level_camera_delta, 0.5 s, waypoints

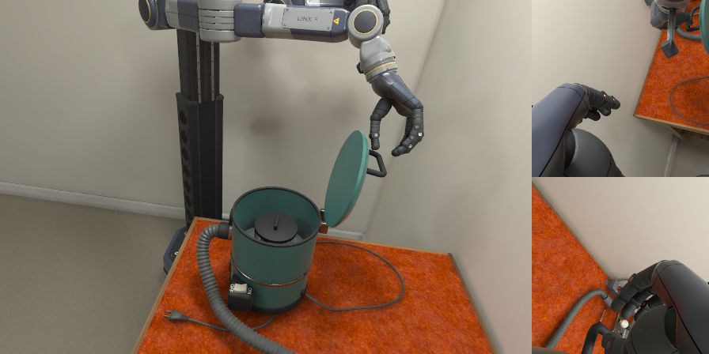R 267 298 576, -22 85 -47, 96 11 -26, 26, tips 15 26 124, 21 67 125, 4 67 126, -13 68 121, -27 70 110. L 249 134 924, 0 100 0, -61 0 79, 96, tips 15 12 123, 21 -106 124, 4 -106 125, -13 -107 122, -28 -104 102. Camera 730, 4 56 83, 100 -8 0

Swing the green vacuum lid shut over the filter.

R491527486500500500501t500500500m500500500l500500500 L501500501
